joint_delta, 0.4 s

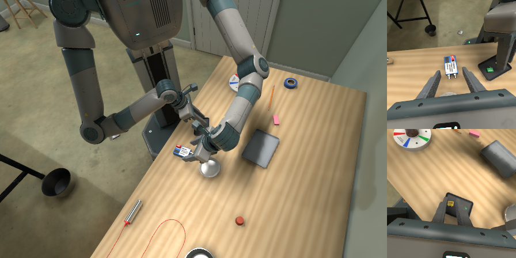R joints 30 22 -66 127 -144 86 7, 391 53 33, 13 45 -88, 96 -28 0, 26. L joints 51 9 -61 77 -97 95 -82, 516 -73 52, -45 -36 -82, -63 78 1, 69. Torso joints 782. Camera 892 -165 819, -51 17 -84, 45 89 -9

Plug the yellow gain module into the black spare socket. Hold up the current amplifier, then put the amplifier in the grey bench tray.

R496496496481492485492500 L479490484494481475496500
